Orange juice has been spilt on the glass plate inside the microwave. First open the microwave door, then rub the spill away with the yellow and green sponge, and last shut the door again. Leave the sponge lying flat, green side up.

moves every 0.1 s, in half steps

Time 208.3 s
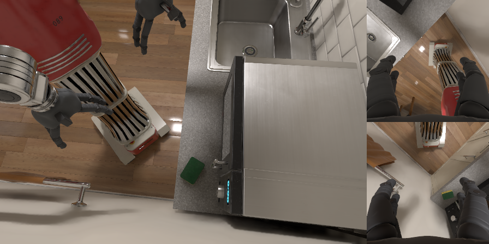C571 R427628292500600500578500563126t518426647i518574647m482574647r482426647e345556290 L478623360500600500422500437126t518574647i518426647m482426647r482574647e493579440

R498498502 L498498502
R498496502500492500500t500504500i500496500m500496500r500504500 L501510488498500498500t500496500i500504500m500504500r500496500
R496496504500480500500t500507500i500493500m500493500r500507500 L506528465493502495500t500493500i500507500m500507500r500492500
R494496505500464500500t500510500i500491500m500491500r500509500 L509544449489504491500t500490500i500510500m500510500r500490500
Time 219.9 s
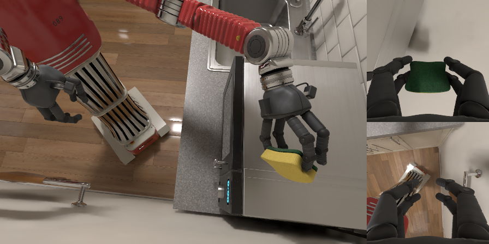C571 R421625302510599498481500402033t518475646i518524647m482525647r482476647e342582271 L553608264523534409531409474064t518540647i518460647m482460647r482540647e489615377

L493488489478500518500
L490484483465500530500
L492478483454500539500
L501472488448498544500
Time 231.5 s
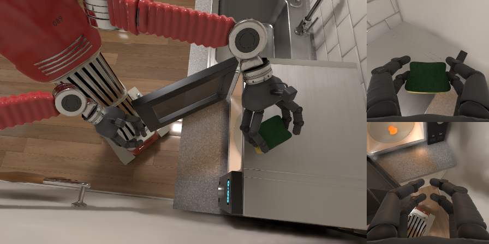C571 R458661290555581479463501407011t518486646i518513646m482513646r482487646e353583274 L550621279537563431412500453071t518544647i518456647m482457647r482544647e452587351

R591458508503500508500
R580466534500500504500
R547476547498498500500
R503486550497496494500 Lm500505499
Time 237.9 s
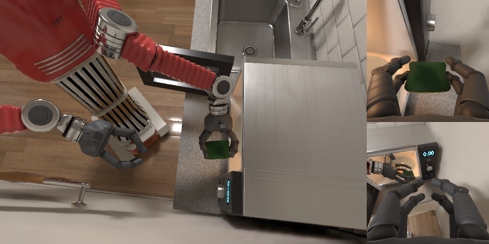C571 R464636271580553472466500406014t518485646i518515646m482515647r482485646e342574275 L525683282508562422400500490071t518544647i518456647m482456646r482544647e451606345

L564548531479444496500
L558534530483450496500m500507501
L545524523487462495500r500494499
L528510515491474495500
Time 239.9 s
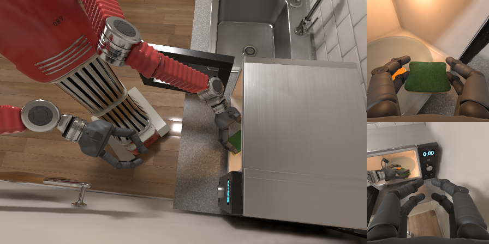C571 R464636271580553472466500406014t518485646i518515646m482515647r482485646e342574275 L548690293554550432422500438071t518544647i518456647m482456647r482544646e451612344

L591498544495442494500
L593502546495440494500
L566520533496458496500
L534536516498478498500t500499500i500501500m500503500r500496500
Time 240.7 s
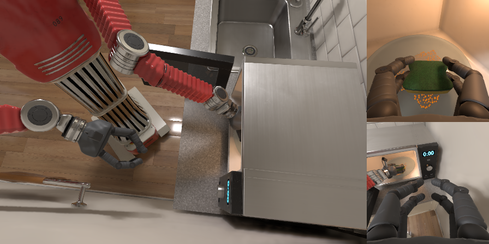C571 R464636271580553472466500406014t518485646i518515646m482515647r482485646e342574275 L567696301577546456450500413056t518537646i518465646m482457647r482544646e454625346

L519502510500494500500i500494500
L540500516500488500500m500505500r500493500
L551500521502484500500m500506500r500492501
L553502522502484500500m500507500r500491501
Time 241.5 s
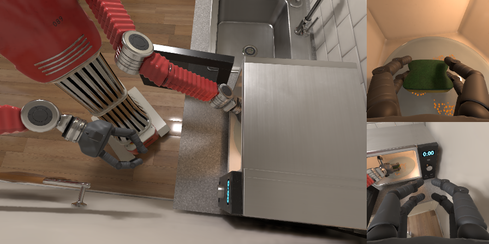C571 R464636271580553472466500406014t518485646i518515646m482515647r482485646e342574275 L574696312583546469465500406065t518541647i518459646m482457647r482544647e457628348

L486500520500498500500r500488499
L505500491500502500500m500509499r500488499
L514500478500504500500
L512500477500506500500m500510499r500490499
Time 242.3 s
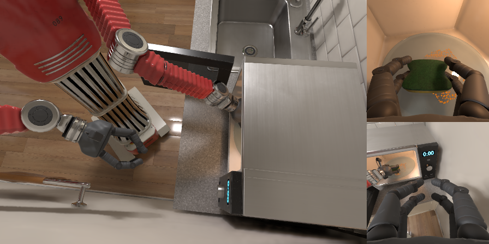C571 R464636271580553472466500406014t518485646i518515646m482515647r482485646e342574275 L568696312580549466461500408065t518541647i518459646m482458647r482540646e454624346

L439498527508506517500m500510500r500492500e485428492
L450500521508504515500m500511499
L482500504503502506500
L512500485498502496500
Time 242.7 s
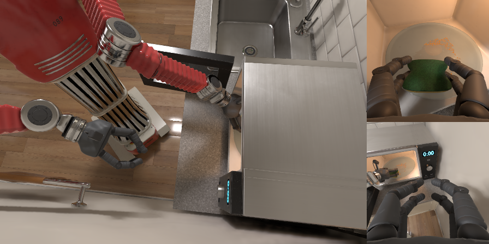C571 R464636271580553472466500406014t518485646i518515646m482515647r482485646e342574275 L560696315576556466459500409065t518541647i518459646m482459647r482541647e451613344

L535500470495502488500
L546500463492502485500
L550500458493502487500
L550500458495504490500
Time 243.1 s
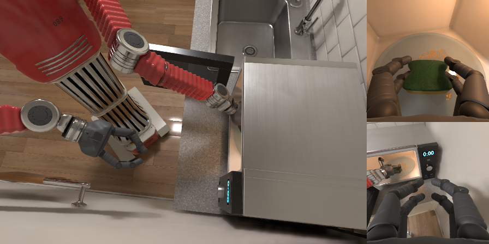C571 R464636271580553472466500406014t518485646i518515646m482515647r482485646e342574275 L570696307580547463458500409065t518541647i518459646m482459646r482541647e454624346

L546498465r500492499
L537498468500502498500
L512498466500508500500
L490498461500516498500m500509500
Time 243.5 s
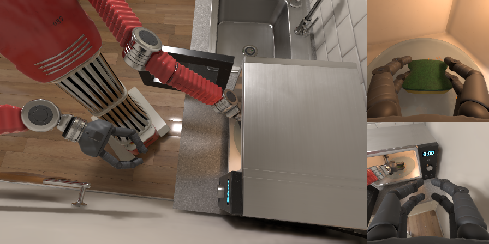C571 R464636271580553472466500406014t518485646i518515646m482515647r482485646e342574275 L576696299578547459454500411065t518541647i518459646m482459646r482540646e463629351

L477498450498520498500
L469498441498524500500r500493500
L472498445500524500500
L477498456500518500500m500510499
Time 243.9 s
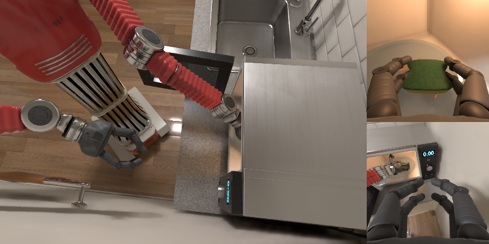C571 R464636271580553472466500406014t518485646i518515646m482515647r482485646e342574275 L570696288571546447440501420065t518541647i518459646m482458647r482541647e464629352

L493498491498504500500
L511498529498490500500r500493500
L523498550500480500500
L524498552500480500500
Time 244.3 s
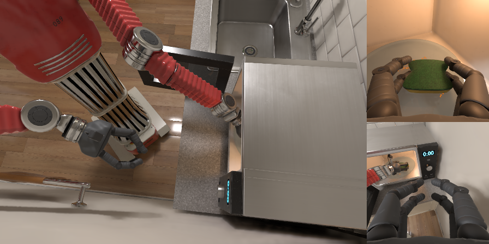C571 R464636271580553472466500406014t518485646i518515646m482515647r482485646e342574275 L572696293575546453447500415066t518541647i518459646m482460647r482542647e463629351

L497498532500492500500
L466498504500506500500r500491499
L442498484502516502500
L429498475505522506500m500508499r500491499
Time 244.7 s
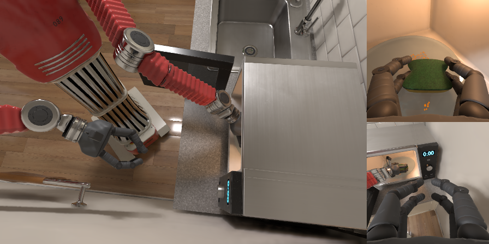C571 R464636271580553472466500406014t518485646i518515646m482515647r482485646e342574275 L565696293572548449442500419066t518541647i518459646m482460646r482541647e458626348

L433498477507520509500r500491499
L442496480509518511500
L449482489509522509500
L447466496509530509500m500509500
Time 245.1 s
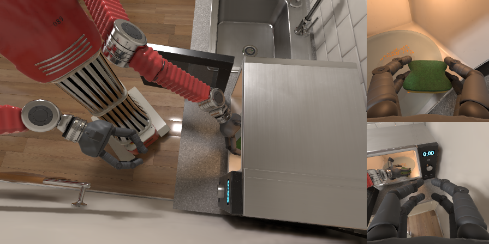C571 R464637271580553472466500406014t518485646i518515646m482515647r482485646e342574275 L553695289561555443432501427066t518541647i518459646m482459646r482541646e454616345

L436464501511542511500e490440501
L424478502513550513500e488460499
L423492496519556512500e502474504
L434504487523556512500
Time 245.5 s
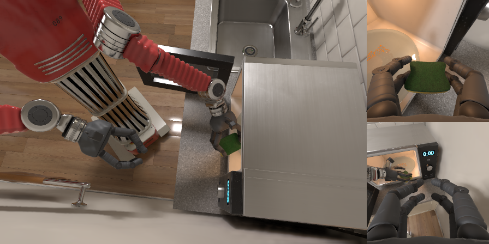C571 R464637271580553472466500406014t518485646i518515646m482515647r482485646e342574275 L535692288530567432408501460066t518541647i518459646m482459647r482541646e452606346

L440508480523554510500
L439510478525554507500r500492500
L437510475525554503500m500508499
L434510469522554502500
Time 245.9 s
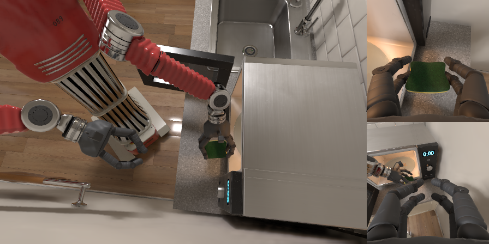C571 R464636271580553472466500406014t518485646i518515646m482515647r482485646e342574275 L521695282501580440400501499066t518541647i518459646m482459647r482541647e453609346

L427512460520554500500
L420512448516552498500
L425508438498536500500
L436504426481518506500
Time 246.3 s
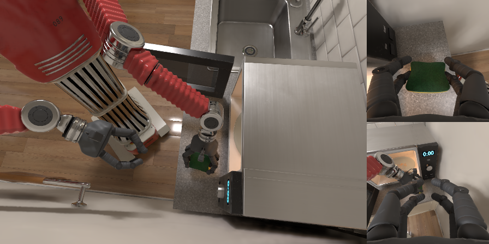C571 R464637271580553472466500406014t518485646i518515646m482515647r482485646e342574275 L506698272484584448404500530066t518541647i518459646m482460647r482541647e452617345

L449508423465496510500m500507499r500492499
L464514423455480513500e483534494
L477528440463478510500e485550496
L488540461476484505500e494560501
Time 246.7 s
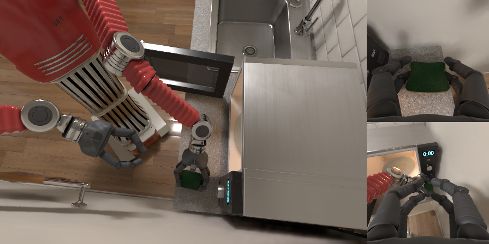C571 R464636271580553472466500406014t518485646i518515646m482515647r482485646e342574275 L498703255484565426402500521066t518541647i518459646m482459647r482541647e450625344

L494528483486492501500
Lm500507499
L502496502498498500500
Lr500493499
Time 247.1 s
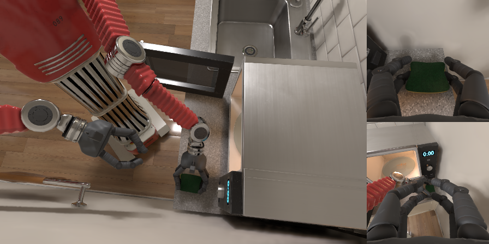C571 R464636271580553472466500406014t518485646i518515646m482515647r482485646e342574275 L497706253485562423402500519066t518541647i518459646m482459646r482541647e450630345

hold
hold
hold
L498498502
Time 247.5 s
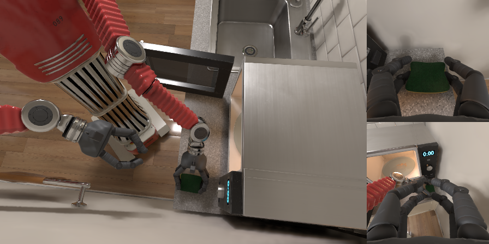C571 R464636271580553472466500406014t518485646i518515646m482515647r482485646e342574275 L497706253486562423402500518066t518541647i518459646m482459646r482541646e450630345

hold
L500498502
Lm500507500
hold
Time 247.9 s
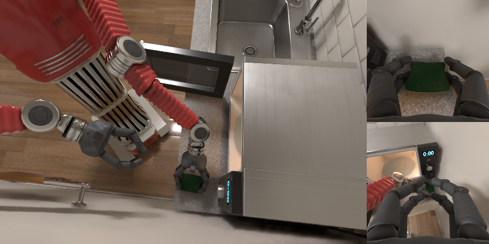C571 R464636271580553472466500406014t518485646i518515646m482515647r482485646e342574275 L498706253486562423402500518066t518541647i518459646m482459646r482541646e450630345

L498496502
L499486508502504500500t500502500i500498500m500506500r500495500
L502464520508510497500
L506456534515518494500
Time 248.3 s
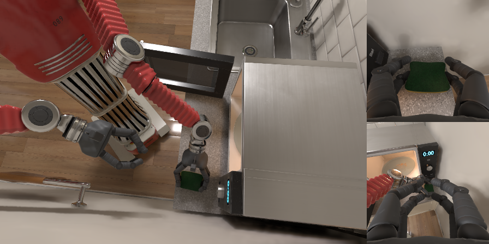C571 R464637271580553472466500406014t518485646i518515646m482515647r482485646e342574275 L498703255483564425402500522068t518542647i518458646m482458647r482542647e450627344

L507470549525532491500r500495500
L519490566527530493500
L542496574520512496500
L560492570504488500500
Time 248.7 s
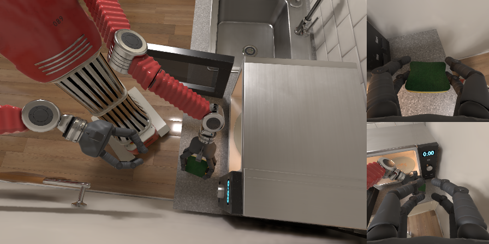C571 R464637271580553472466500406014t518485646i518515646m482515647r482485646e342574275 L505700270476576439407500536069t518543647i518457646m482458647r482543647e453624345

L569486561492466501500r500494499e504466500
L574482550484454504500m500506499
L571478541478450504500
L568480537478448500500
